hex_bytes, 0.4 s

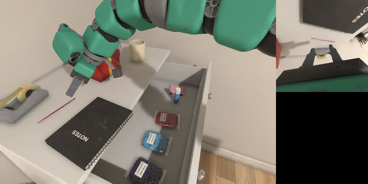R -209 273 380, -61 79 -4, 4 -1 -100, 47. Camera 536, -1 62 79, 100 2 0

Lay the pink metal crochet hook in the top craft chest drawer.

7B470FA918077CE7EA929
